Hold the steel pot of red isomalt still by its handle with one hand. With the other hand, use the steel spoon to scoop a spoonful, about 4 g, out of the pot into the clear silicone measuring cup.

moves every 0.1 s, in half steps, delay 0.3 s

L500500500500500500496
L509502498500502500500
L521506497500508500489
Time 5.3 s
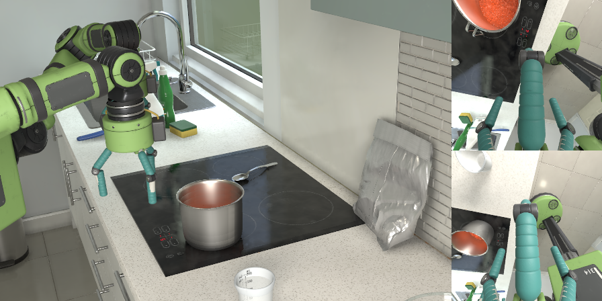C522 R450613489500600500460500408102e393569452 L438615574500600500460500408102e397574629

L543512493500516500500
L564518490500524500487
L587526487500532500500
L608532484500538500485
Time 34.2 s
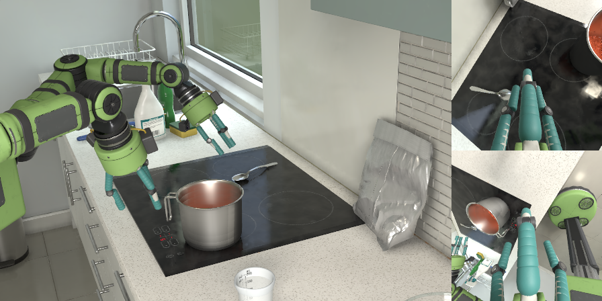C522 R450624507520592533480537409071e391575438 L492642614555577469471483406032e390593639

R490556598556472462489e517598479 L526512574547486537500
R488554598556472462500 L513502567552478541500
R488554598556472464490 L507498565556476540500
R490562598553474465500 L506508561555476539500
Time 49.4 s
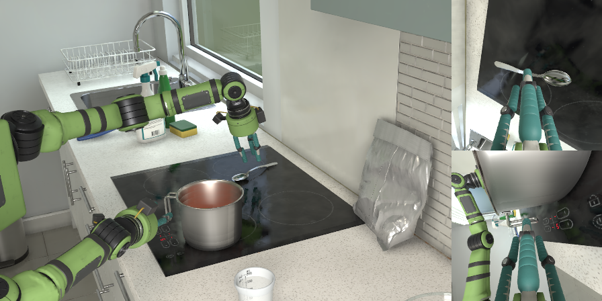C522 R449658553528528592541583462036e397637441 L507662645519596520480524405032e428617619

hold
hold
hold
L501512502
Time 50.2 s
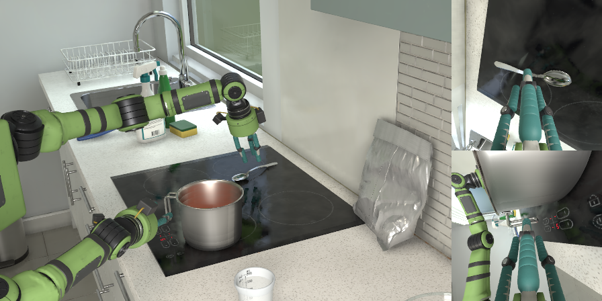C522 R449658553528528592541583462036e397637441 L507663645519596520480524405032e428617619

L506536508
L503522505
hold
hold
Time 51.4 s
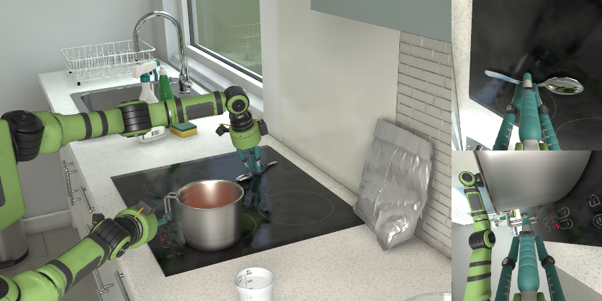C522 R449658553528528592541583462036e397637441 L509672647519596520480524405016e431620616

L495496497
L489492487
L475490476
L460492460e447486553
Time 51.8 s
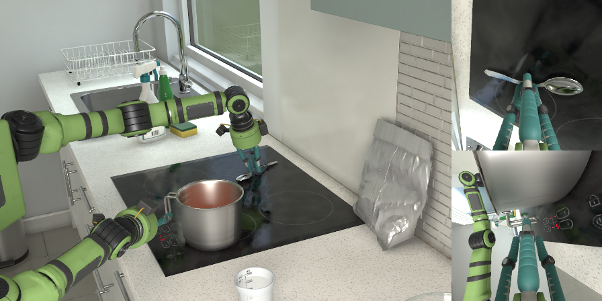C522 R449658553528528592541583462036e397637441 L509672647519596520480524405016e431620616

L448494449
L440498441
L438500439
L436502438
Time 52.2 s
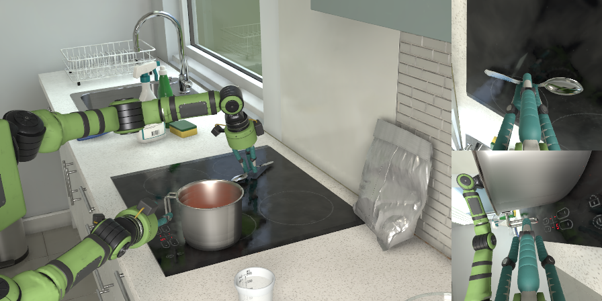C522 R449658553528528592541583462036e397637441 L505670643520596521480525405016e425620622

L438502439
L440502439
L449506447
L460508458
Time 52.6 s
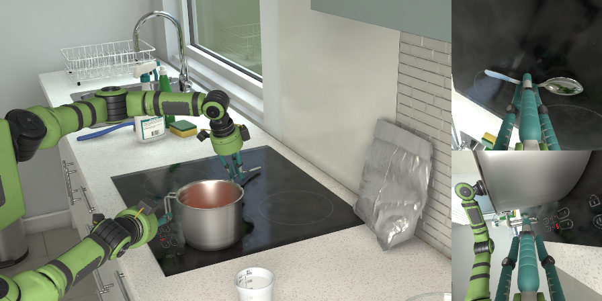C522 R449658553528528592541583462036e397637441 L494670633520596521480525405016e415614630

L473510473
hold
L493504494500500502516
hold
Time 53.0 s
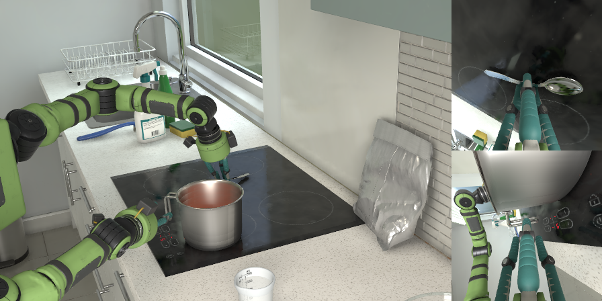C522 R449658553528528592541583462036e397637441 L486671624519596520480524405016e409609634

L500500498
hold
L503500503498500501500
L505498505492500506500
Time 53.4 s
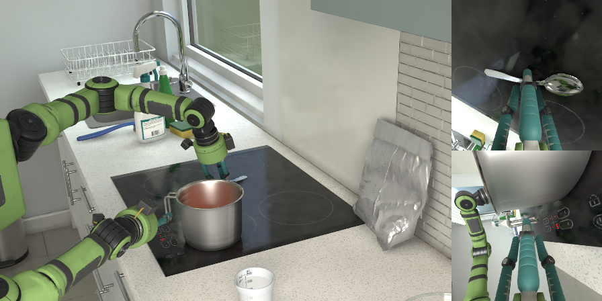C522 R449658553528528592541583462036e397637441 L485672623519596520479524405032e408608634

L510494510484500515500
L515492516476500523500
L520488519469500528500
L522488519466500531500
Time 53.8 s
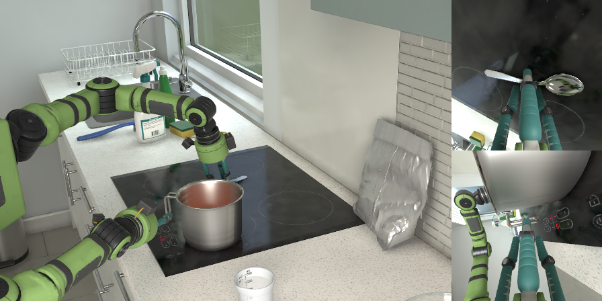C522 R449658553528528592541583462036e397637441 L485672624517597518479521405032e409609634

L519490517469500528500
L514494511474500523500
L507496506484500515500
L501496502492500508500
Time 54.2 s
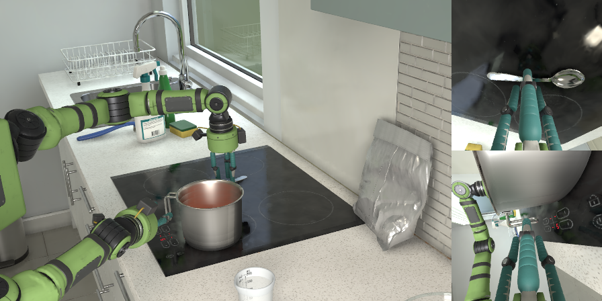C522 R449658553529528592541583462036e397637441 L489670627501600501477501403032e417615629

L500498500
hold
hold
hold
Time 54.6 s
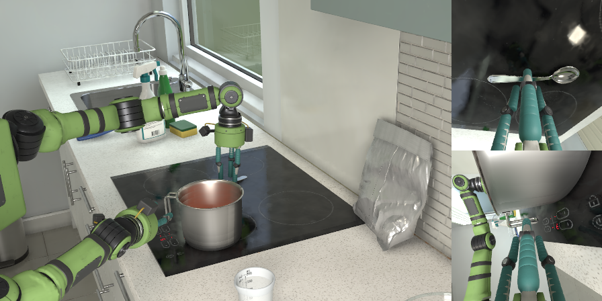C522 R449658553529528592541583462036e397637441 L490669628492599491478489403032e426619622

hold
hold
hold
hold
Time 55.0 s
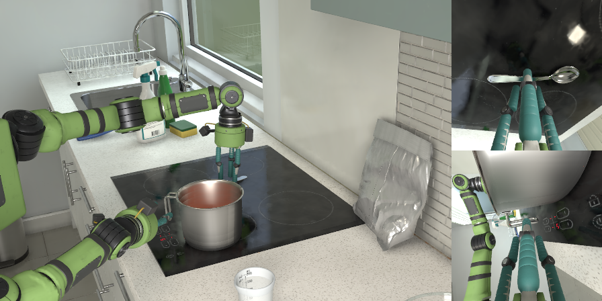C522 R449658553529528592541583462036e397637441 L490669628492599491478489403032e426619621

hold
hold
hold
hold
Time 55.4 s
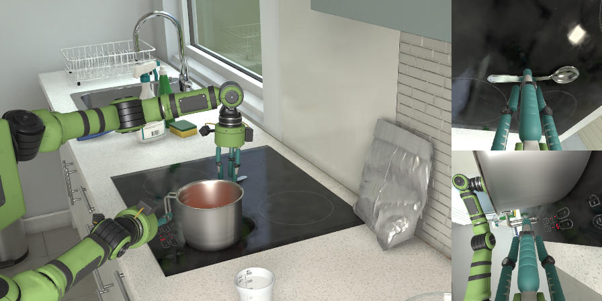C522 R449658553528528592541583462036e397637441 L490669628492599491478489403032e426619621

hold
hold
hold
hold
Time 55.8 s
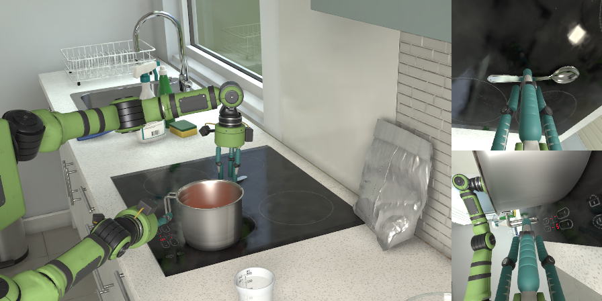C522 R449658553528528592541583462036e397637441 L490669628492599491478489403032e426619621

hold
hold
hold
hold
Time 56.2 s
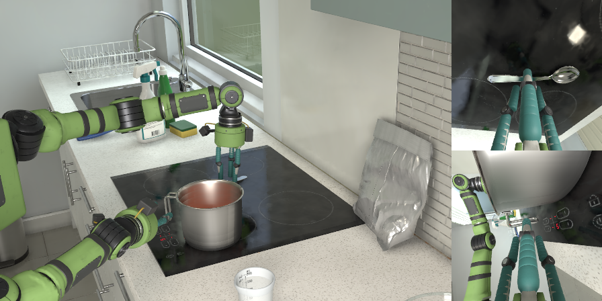C522 R449658553528528592541583462036e397637441 L490669628492599491478489403032e426619621

hold
hold
hold
hold
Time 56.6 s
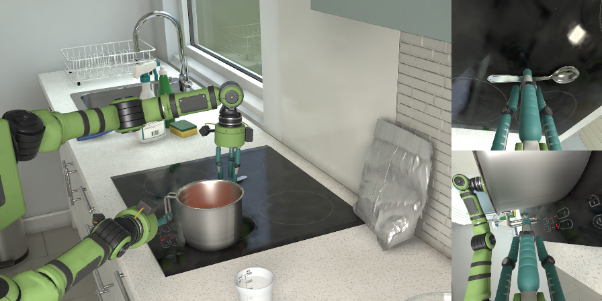C522 R449658553528528592541583462036e397637441 L490669628492599491478489403032e426619621

hold
hold
hold
hold
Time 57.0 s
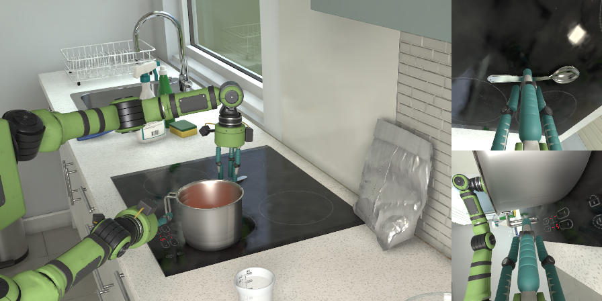C522 R449658553528528592541583462036e397637441 L490669628492599491478489403032e426619621

hold
hold
hold
hold
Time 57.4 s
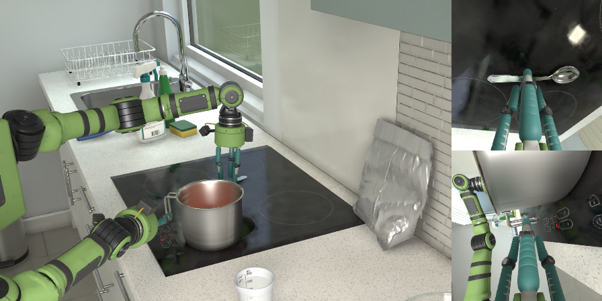C522 R449658553528528592541583462036e397637441 L490669628492599491478489403032e426619621

hold
hold
hold
hold
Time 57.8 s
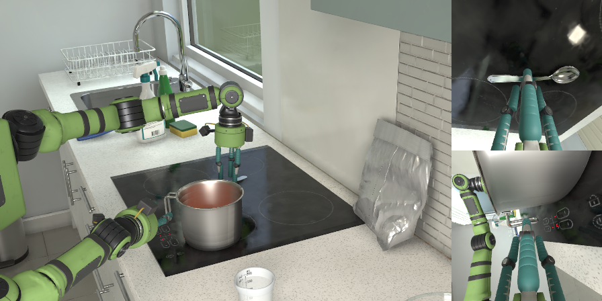C522 R449658553528528592541583462036e397637441 L490669628492599491478489403032e426619621

hold
hold
hold
hold
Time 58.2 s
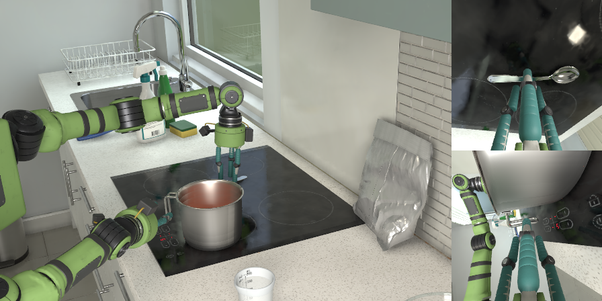C522 R449658553528528592541583462036e397637441 L490669628492599491478489403032e426619621

hold
hold
hold
hold
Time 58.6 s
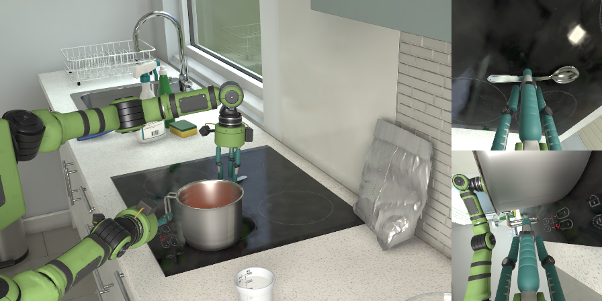C522 R449658553528528592541583462036e397637441 L490669628492599491478489403032e426619621

hold
hold
hold
hold
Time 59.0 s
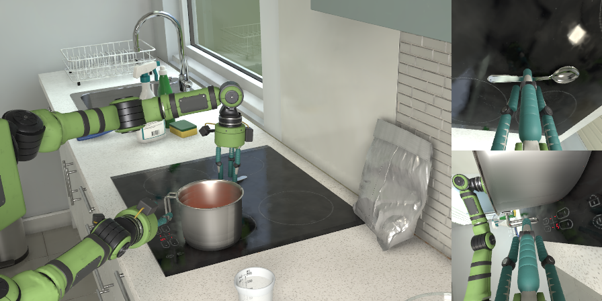C522 R449658553528528592541583462036e397637441 L490669628492599491478489403032e426619621

hold
hold
hold
hold
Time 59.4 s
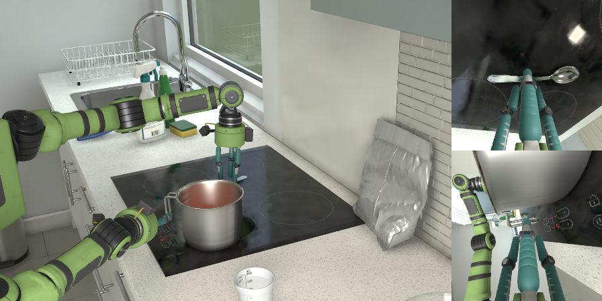C522 R449658553528528592541583462036e397637441 L490669628492599491478489403032e426619621

hold
hold
hold
hold
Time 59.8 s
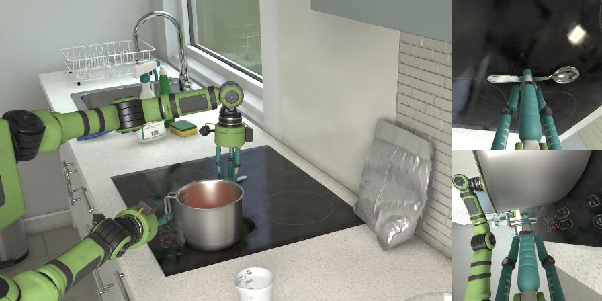C522 R449658553528528592541583462036e397637441 L490669628492599491478489403032e426619621

hold
hold
hold
hold
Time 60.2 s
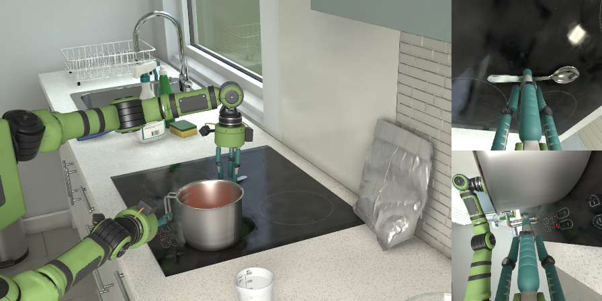C522 R449658553528528592541583462036e397637441 L490669628492599491478489403032e426619621

hold
hold
hold
hold
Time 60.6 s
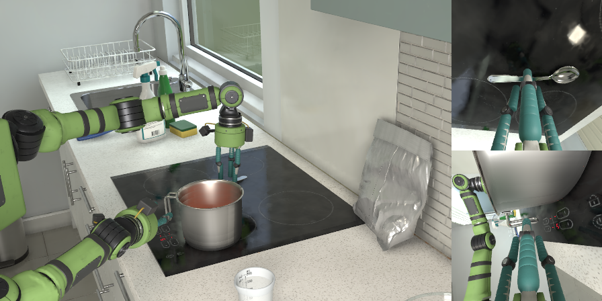C522 R449658553528528592541583462036e397637441 L490669628492599491478489403032e426619621

hold
hold
hold
hold
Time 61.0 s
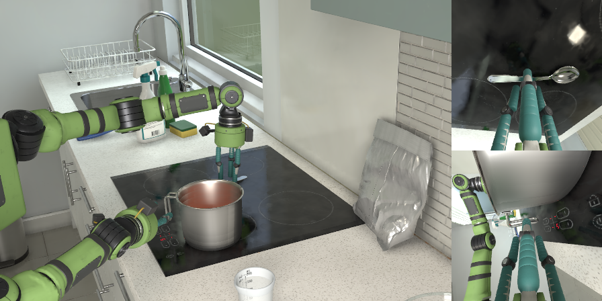C522 R449658553528528592541583462036e397637441 L490669628492599491478489403032e426619621

hold
hold
hold
hold
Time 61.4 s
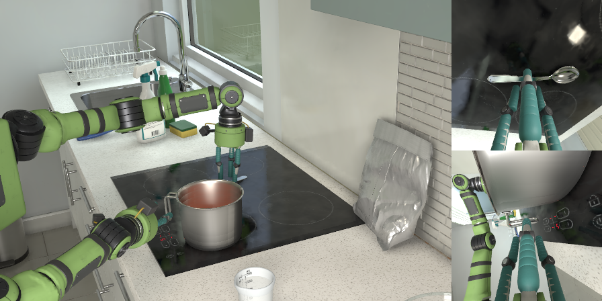C522 R449658553528528592541583462036e397637441 L490669628492599491478489403032e426619621

hold
hold
hold
hold
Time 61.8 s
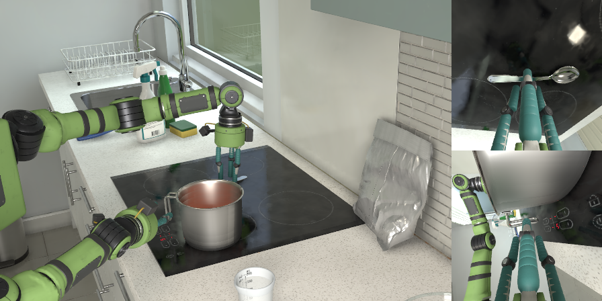C522 R449658553528528592541583462036e397637441 L490669628492599491478489403032e426619621

hold
hold
hold
hold
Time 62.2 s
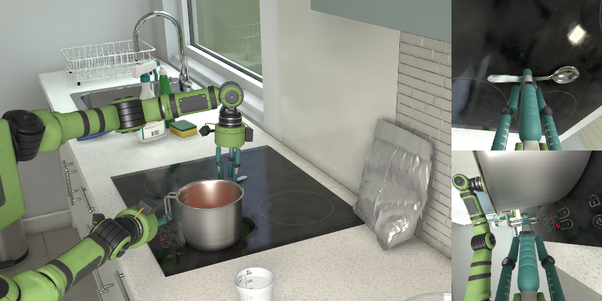C522 R449658553528528592541583462036e397637441 L490669628492599491478489403032e426619621

hold
hold
hold
hold
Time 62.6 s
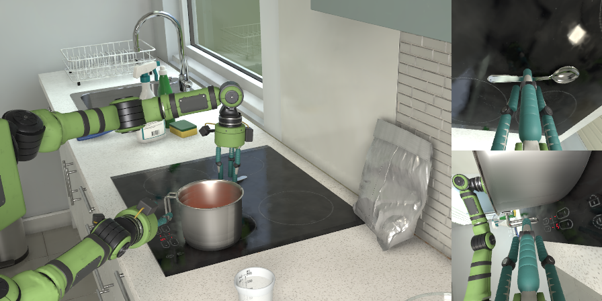C522 R449658553528528592541583462036e397637441 L490669628492599491478489403032e426619621

hold
hold
hold
hold
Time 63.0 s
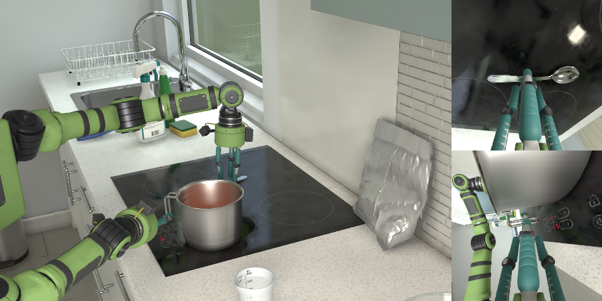C522 R449658553528528592541583462036e397637441 L490669628492599491478489403032e426619621

hold
hold
R505500515500496500500 L501508502500494500500
R507502532500494500500 L503516503500488500500
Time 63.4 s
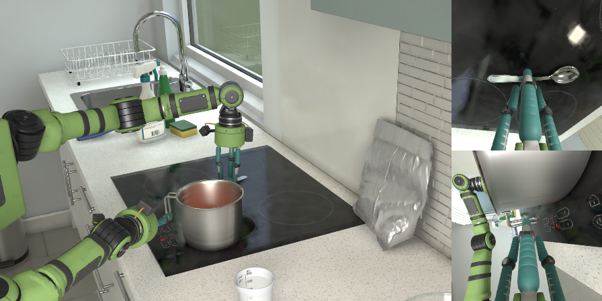C522 R449658553528528592541583462036e397637441 L490669628492599491478489403032e426619621

R511508550500494500500 L505522503500484500500
R516516557500496500500 L505524503500484500500
R516516555 L503516503500488500500
R512514546 L502508500
